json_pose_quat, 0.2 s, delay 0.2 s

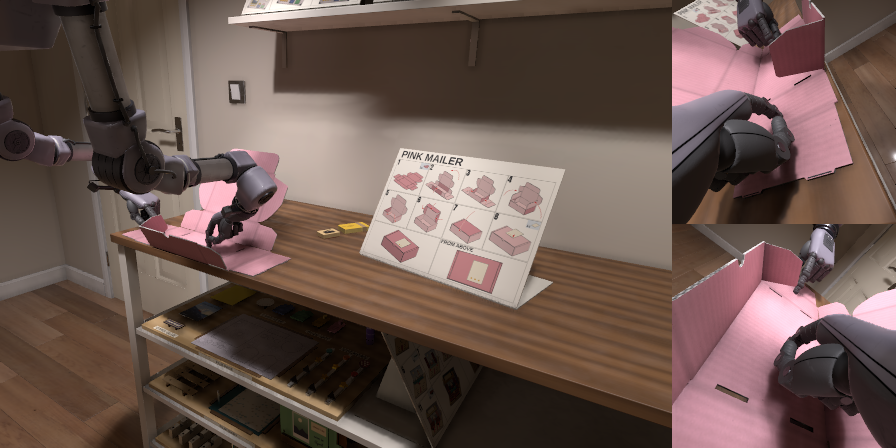R 444 -89 809, 3 11 -99, 19 98 11, 0, tips 33 78 94, 25 99 124, 5 41 64, -11 37 59, -27 36 54. L 459 232 800, 2 -11 -99, -19 98 -11, 0, tips 33 -78 94, 27 -115 119, 5 -40 64, -11 -38 58, -27 -36 54. Base. Camera -379 -879 1217, 84 47 -29, 49 -87 2
{"right": {"position": [0.444, -0.089, 0.809], "rotation": [0.008, 0.097, 0.994, 0.054], "gripper": 0.000, "thumb": [0.033, 0.078, 0.094], "index": [0.025, 0.099, 0.124], "middle": [0.005, 0.041, 0.064], "ring": [-0.011, 0.037, 0.059], "little": [-0.027, 0.036, 0.054]}, "left": {"position": [0.459, 0.232, 0.800], "rotation": [0.006, -0.095, 0.994, -0.057], "gripper": 0.000, "thumb": [0.033, -0.078, 0.094], "index": [0.027, -0.115, 0.119], "middle": [0.005, -0.040, 0.064], "ring": [-0.011, -0.038, 0.058], "little": [-0.027, -0.036, 0.054]}, "base": [0.000, 0.000, 0.000]}

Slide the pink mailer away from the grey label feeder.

{"right": {"position": [0.404, -0.088, 0.803], "rotation": [0.003, 0.101, 0.994, 0.042]}, "left": {"position": [0.426, 0.233, 0.796], "rotation": [0.002, -0.085, 0.995, -0.051], "index": [0.026, -0.109, 0.122], "little": [-0.027, -0.036, 0.055]}}
